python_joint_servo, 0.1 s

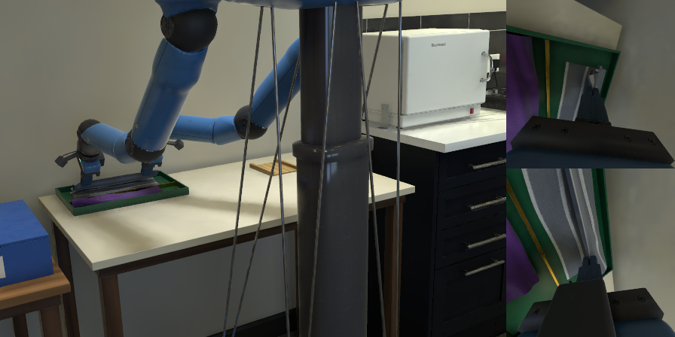R joints -24 34 59 -23 -63 -49, 718 -23 56, 59 -13 -79, 78 -17 61, 2. L joints -2 33 61 7 -57 -102, 758 170 57, 59 -12 -80, 78 -16 60, 2. Torso joints 672. Base. Camera -971 954 568, 73 -63 -26, -66 -75 -4
right.servo_j([-0.412, 0.588, 1.030, -0.409, -1.096, -0.856])
right.gripper.move(0.002)
left.servo_j([-0.033, 0.571, 1.065, 0.123, -0.998, -1.777])
left.gripper.move(0.002)
torso.move(0.672)
base.move(0.000, 0.000, 0.000)

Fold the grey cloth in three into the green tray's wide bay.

right.servo_j([-0.425, 0.555, 1.040, -0.429, -1.084, -0.830])
right.gripper.move(0.000)
left.servo_j([-0.032, 0.532, 1.085, 0.122, -0.973, -1.779])
left.gripper.move(0.000)
